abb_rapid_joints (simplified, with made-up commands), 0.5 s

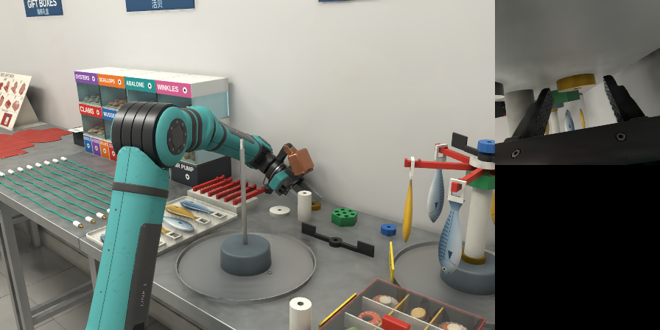R joints -40 20 94 -56 85 116, 739 333 19, 42 -73 -54, 87 50 0, 64. Base. Camera 40 -677 528, 42 85 -31, 89 -45 -3
MoveAbsJ [-40.3,19.6,94.2,-56.0,85.1,115.5], v10, fine, tool0;
g_MoveTo 64.1;
Set_base [0.0,0.0,0.0];

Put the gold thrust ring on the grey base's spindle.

MoveAbsJ [-40.3,19.6,94.4,-56.1,84.7,116.1], v10, fine, tool0;
g_MoveTo 46.6;
